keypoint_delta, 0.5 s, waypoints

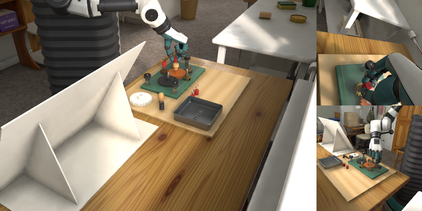R 69 484 1056, 0 100 0, 94 0 34, 7, tips 16 36 124, 23 56 125, 6 58 125, -10 40 63, -21 39 57. Base. Camera 550, 0 56 83, 100 -1 0

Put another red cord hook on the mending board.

R507466487507501502494501498t502516494i498491497m500490496r500500495l500500496 B500500500
